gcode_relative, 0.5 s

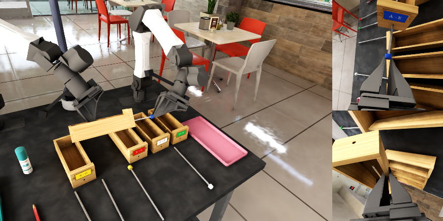R 337 8 949, 52 46 -72, -83 4 -56, 6. L 379 215 959, 41 -62 -67, -82 7 -56, 12. Camera 922 -90 1402, -70 45 -56, 49 87 9

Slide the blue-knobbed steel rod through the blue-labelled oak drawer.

T1 G91 G1 X-0.4 Y-1.2 Z-0.7 A-0.4 B0.2 C0.0 S0.0
T2 G91 G1 X-1.0 Y-18.1 Z-1.7 A0.2 B0.3 C0.0 S7.5
